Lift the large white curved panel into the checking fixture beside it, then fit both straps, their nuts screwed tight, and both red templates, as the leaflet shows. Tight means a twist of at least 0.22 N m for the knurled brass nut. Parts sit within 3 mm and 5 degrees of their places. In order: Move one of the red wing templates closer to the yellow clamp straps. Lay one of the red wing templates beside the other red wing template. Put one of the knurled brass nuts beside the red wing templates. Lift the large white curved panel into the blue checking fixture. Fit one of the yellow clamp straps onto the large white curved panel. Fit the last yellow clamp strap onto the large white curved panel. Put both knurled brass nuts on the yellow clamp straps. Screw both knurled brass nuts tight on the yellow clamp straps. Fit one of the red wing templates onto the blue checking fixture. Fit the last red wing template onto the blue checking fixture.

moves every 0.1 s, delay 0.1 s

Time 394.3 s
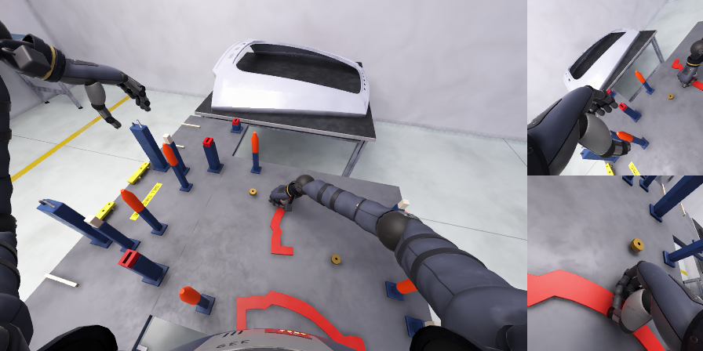C550 R518686360510599494416512552000t518540602i520552603m506544568r490540561l479540555e577603295 L420563353505600507442509419062t515491625i521414626m504415625r488414622l472412609e379575283 E500550

Rt503514494i503486494m500500497r500501497l500501498
Rt503514493i503486493m500500497l500501498
Rt503515492i503485492m500501498l500501498
R504504498t503516491i503485491m500501498r500501499
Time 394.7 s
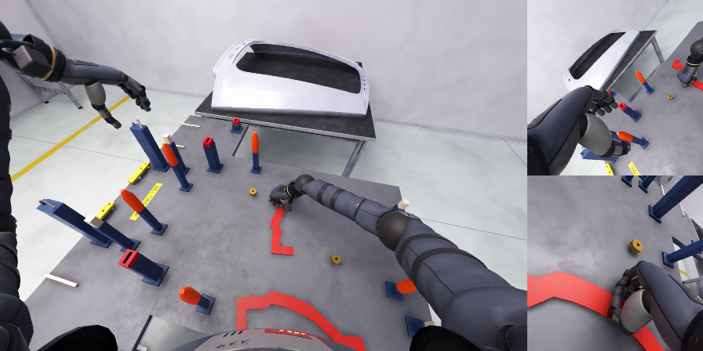C550 R517685360510599494416511552000t518540603i520551604m506544564r490541558l478541552e577603295 L420563353505600507442509419062t515491625i521414626m504415625r488414622l472412609e379575283 E500550

R504500498m500501499r500501499l500501499
R504497499t503517490i503484490l500501499
R503493499i504483489r499501499
R501488500t503518488r499501499
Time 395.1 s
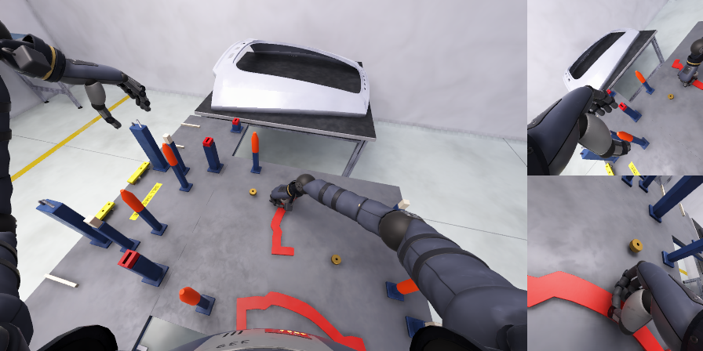C550 R518684359510599493416512552000t517540605i520550606m506545563r490542557l478542551e580602294 L420563353505600507442508419062t515491625i521414626m504415625r488414622l472412609e379575283 E500550

R499486500t503519487i504483487r500501499
R500491500t503520487i504483487
Rr500501500
hold
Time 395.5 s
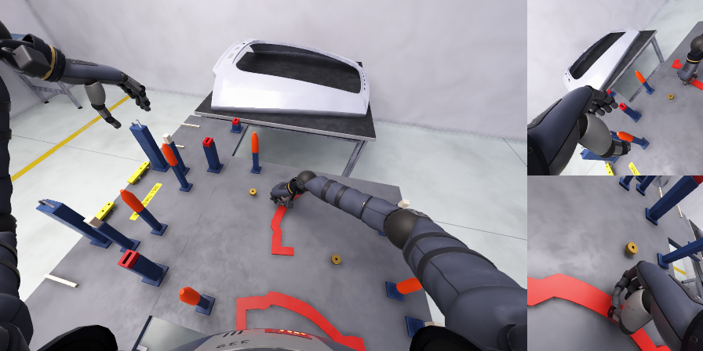C550 R518680359510599493416512552000t517540606i520550607m506545563r490543556l478542551e581601294 L420563353505600507442509419062t515491625i521414626m504415625r488414622l472412609e379575283 E500550

Rt504520486
hold
Rt502510493i502493493m500500502r500499502l500499501
Rt499492502i498513501m500500505r500500504l501498505
Rt498477503i497525502m500497508r500498507l501497506
Rt498476504m500499509l501498506
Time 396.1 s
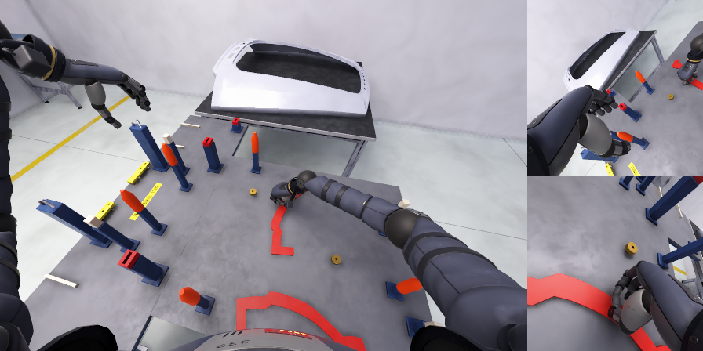C550 R518680359510599493416512552004t516533607i518561608m507544568r490542560l479540555e581601294 L420563353505600507442509419062t515491625i521414626m504415625r488414622l472412609e379575283 E500550

Rt499483502i498518501r500499503
Rt500492499m500501504r500500502
Rr500500502l500500502
hold
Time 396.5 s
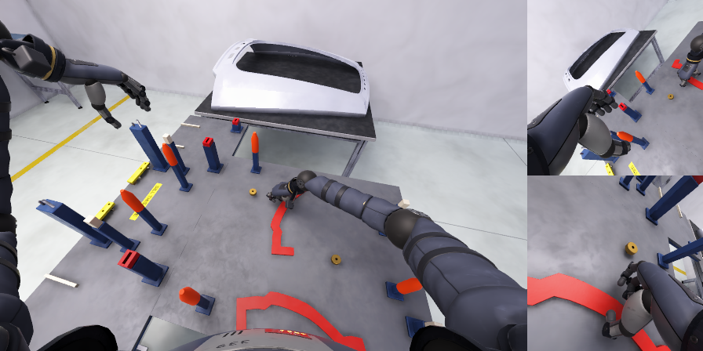C550 R518680359510599493416512552031t516515608i516579609m506544574r490541565l479539559e581601294 L420563353505600507442509419062t515491625i521414626m504415625r488414622l472412609e379575283 E500550

Rt500499500
R500499500t500501500r500499501
R500492500t500503500i500496499m500500499r500499500l500500499
R500485500t500502499i500498499r500499501l501500500
R500488500t500504499i500496499r500500499l501500499
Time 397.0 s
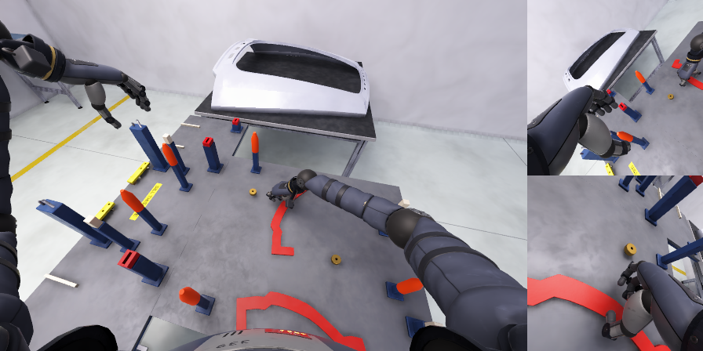C550 R518677359510599494416512552028t516517608i516577608m507544574r490540565l478539559e583600294 L420563353505600507442508419062t515491625i521414626m504415625r488414622l472412609e379575283 E500550

Rt500500499i500501500r500500501l501500500
Ri500501500m500500501
Rl500500501
R500500500500499500500
R504500496500498500500
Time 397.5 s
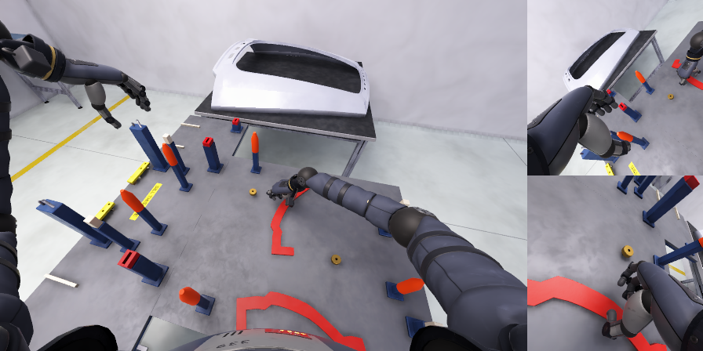C550 R518676359510599493415512552028t516517607i516577608m506544575r490540566l479539560e583599295 L420563353505600507442508419062t515491625i521414626m504415625r488414622l472412609e379575283 E500550

R508500493500497500500
R507500495
hold
hold
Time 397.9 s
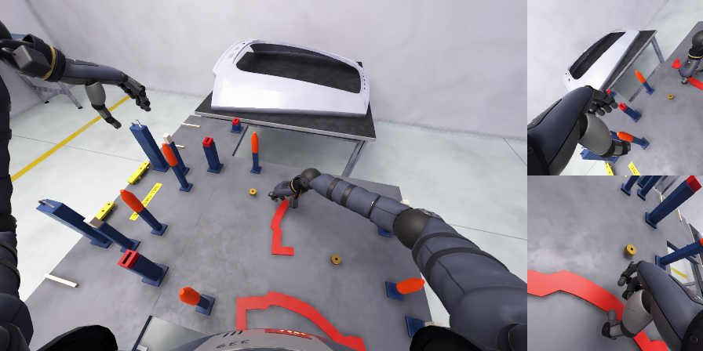C550 R520676358511599494414512550029t516517607i516577608m506544575r490540566l479539560e586599293 L420563353505600507442509419062t515491625i521414626m504415625r488414622l472412609e379575283 E500550

hold
R500511499
R500520499
R500521499
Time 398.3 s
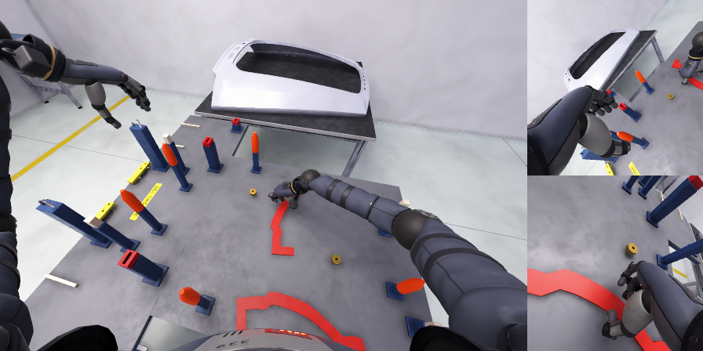C550 R521680357511599494414513550029t516517607i516577608m506544575r490540566l479539560e584601293 L420563353505600507442509419062t515491625i521414626m504415625r488414622l472412609e379575283 E500550

R500516500
R500514500
R500512500
hold
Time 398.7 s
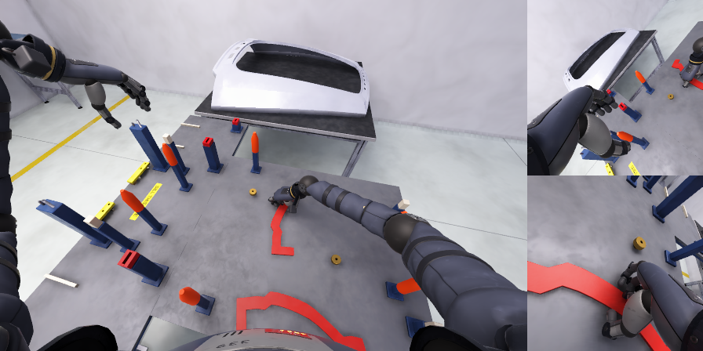C550 R520686358510599494414512550028t516517607i516575606m506544575r490540566l479539560e580603293 L420563353505600507442509419062t515491625i521414626m504415625r488414622l472412609e379575283 E500550

R502505498
Rt501506500i500496502
hold
hold
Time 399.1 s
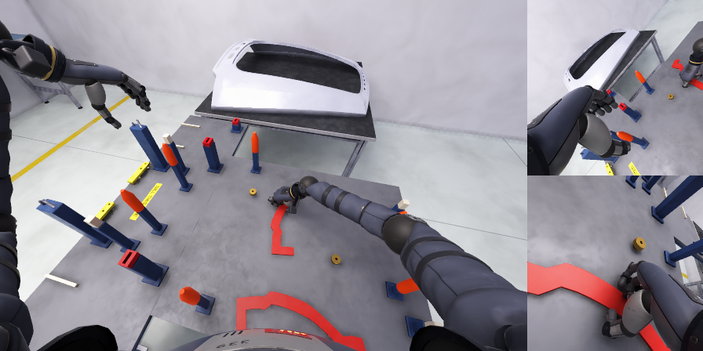C550 R520686358509599494414511550024t516520607i517573607m506544575r490540566l479539560e580604293 L420563353505600507442509419062t515491625i521414626m504415625r488414622l472412609e379575283 E500550

Rt500498500i500496501
Ri500496501
Ri500496501
Ri500496501
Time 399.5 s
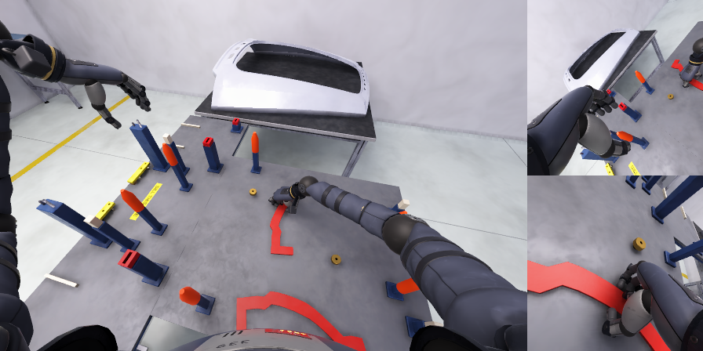C550 R520686358509599495414511550023t516518607i517568607m506544575r490540566l479539560e580604292 L420563353505600507442509419062t515491625i521414626m504415625r488414622l472412609e379575283 E500550

Ri500496501
Rt500503499i500499500m500500499
Rt501510498i501493498m500500497r500500498l500501498
Rt501517495i502487494r500500497l501500497
Rt502521493i503482491m500500497l501500497
Rm500500497r500500497l501500497
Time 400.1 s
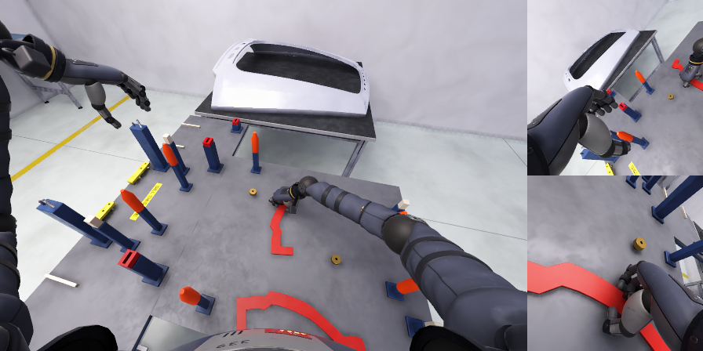C550 R520686358510599494414511550019t516522607i517568607m507544572r490540564l479539557e580604293 L420563353505600507442509419062t515491625i521414626m504415625r488414622l472412609e379575283 E500550

Rt502522492i504479490m500500497r500500497
Rm500500497r500500497l500500498
Rm500500497r500500497l500500498
hold
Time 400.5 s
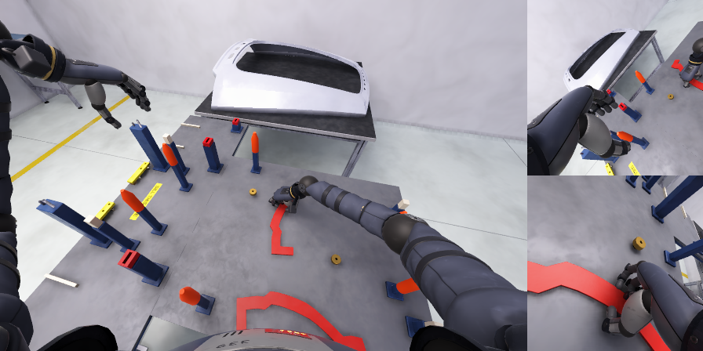C550 R520686358510599494414511550019t518522607i520568607m507544568r490540560l479539555e580604293 L420563353505600507442509419062t515491625i521414626m504415625r488414622l472412609e379575283 E500550

Rm500500497r500501497l500501498
hold
Rm500500497l500501498
R501504497m500501498r500501498
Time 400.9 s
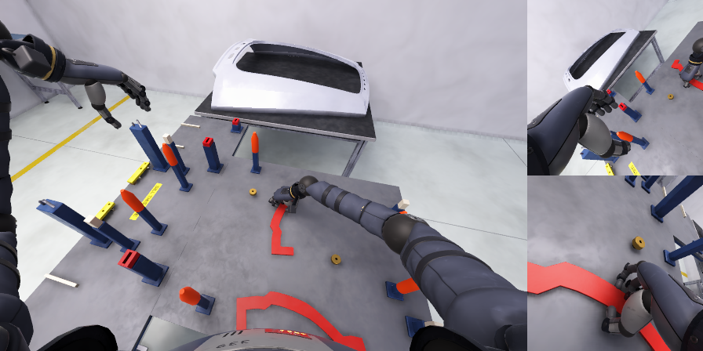C550 R520686358510599494415511551019t518522607i520568607m507544565r490541558l479540552e580604293 L420563353505600507442509419062t515491625i521414626m504415625r488414622l472412609e379575283 E500550

R501500497e502497502
R501496497e505495502
R501492499t501522490i501479488r499502499l500501499
R500488500
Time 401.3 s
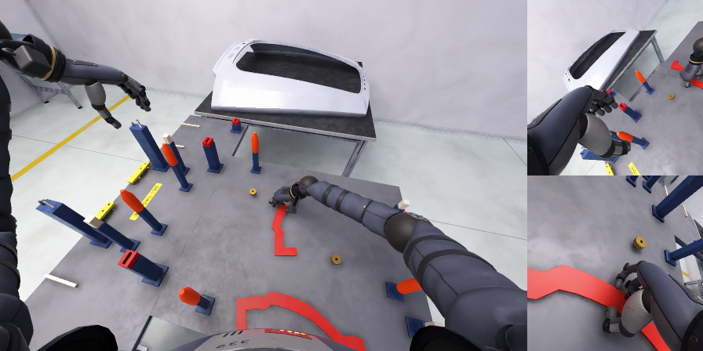C550 R521685357511599494414512550019t515522608i520567608m507545563r490542556l478541551e582602293 L420563353505600507442508419062t515491625i521414626m504415625r488414622l472412609e379575283 E500550

R500485500
R500488500
R500492501
Rt502523488i504481490
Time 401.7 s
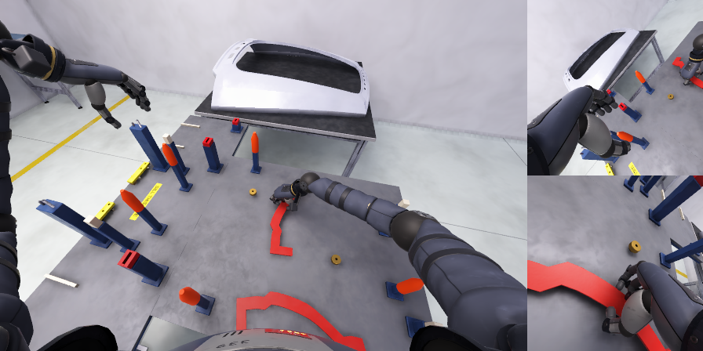C550 R521680357510599494414512550020t517521609i517567607m507545563r490543556l478542551e584601293 L420563353505600507442509419062t515491625i521414626m504415625r488414622l472412609e379575283 E500550

hold
hold
R496492499
R490486500500503500500
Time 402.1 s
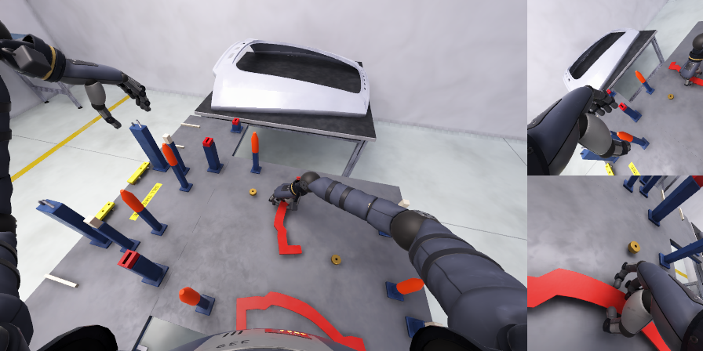C550 R520679357510599494414512550019t516522609i523567608m507545563r490543556l478542551e584600293 L420563353505600507442508419062t515491625i521414626m504415625r488414622l472412609e379575283 E500550

R477489501500509500500
R465496501500513499500
R458498501500515499500
R457499501500516500500
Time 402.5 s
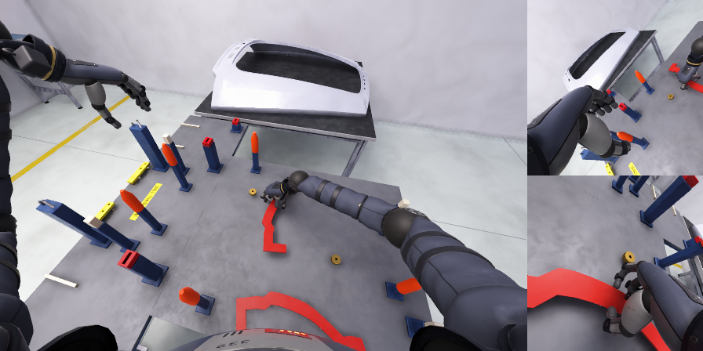C550 R507677358509599492424512564019t516522609i523567608m507545563r490543556l478542551e577602295 L420563353505600507442508419062t515491625i521414626m504415625r488414622l472412609e379575283 E500550

R457499501500516500500t504523487i498480489
R460500500500516500500
R469506500500512499500
R480512500500508499500e475503500
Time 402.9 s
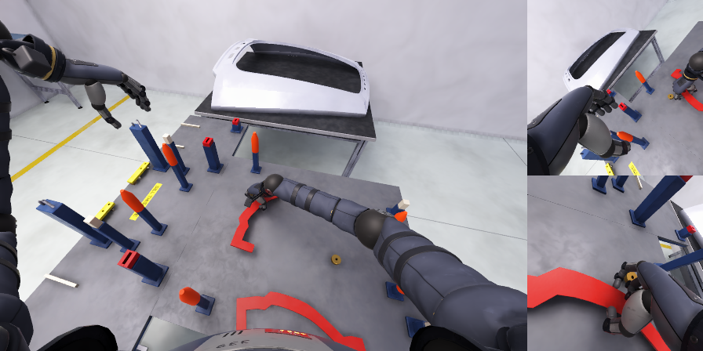C550 R490678359508599490440512579019t517522609i524567608m507545563r490543556l478542551e562605296 L420563353505600507442508419062t515491625i521414626m504415625r488414622l472412609e379575283 E500550

R490508500e487501501
R497502500500501500500t505522487e496500500
Re500499500
hold
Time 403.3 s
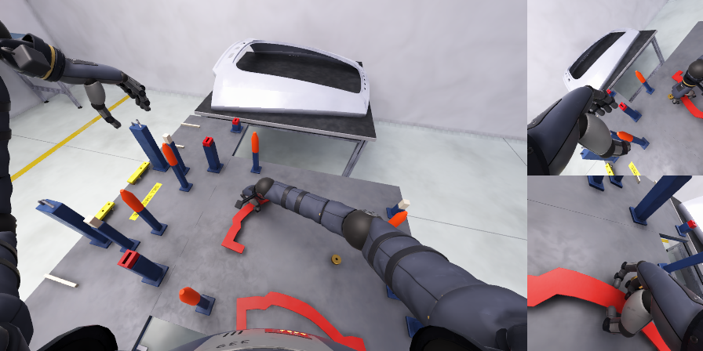C550 R487681359507599490443513581019t518522609i524567609m507545563r490543556l478542551e558605296 L420563353505600507442508419062t515491625i521414626m504415625r488414622l472412609e379575283 E500550

R500500500
R500506500
R500513500
R501513499
